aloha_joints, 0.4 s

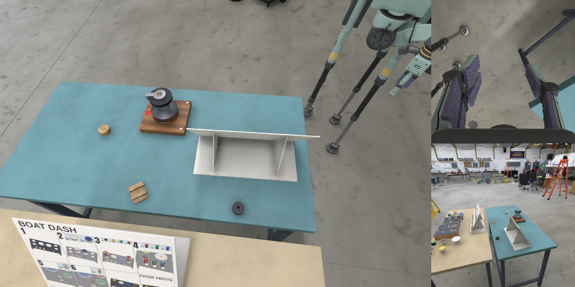R joints -84 109 60 121 57 103 67, 551 96 207, 0 -1 -100, 92 -39 1, 63. Torso joints 615. Base. Camera 1448 -234 858, -46 -26 -85, -45 89 -3
[-1.461, 1.900, 1.046, 2.108, 0.993, 1.805, 1.163, 0.52, 0.615, 0.000, 0.000, 0.000]

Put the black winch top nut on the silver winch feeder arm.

[-1.459, 1.900, 1.047, 2.107, 0.993, 1.805, 1.162, 0.52, 0.615, 0.056, 0.033, -0.047]
